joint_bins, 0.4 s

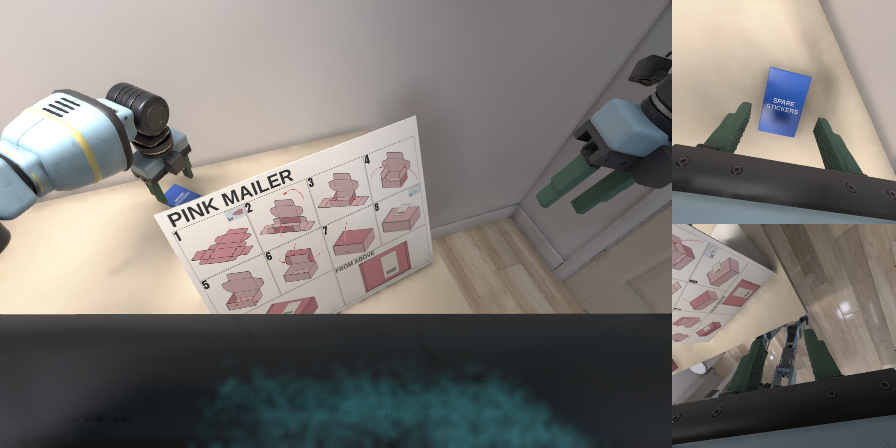R joints 72 67 -47 122 99 -97 53, 365 -290 1088, -1 27 -96, 1 -96 -27, 45. L joints 79 34 -78 57 67 -78 87, 589 357 856, 5 12 -99, 89 -45 -1, 73. Torso joints 500. Base. Head 0 56. Camera 108 0 1413, 56 0 -83, 0 -100 0

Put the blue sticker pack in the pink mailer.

128 128 128 128 128 128 128 105 119 118 129 109 125 141 121 169 128 128 128 128 128 128
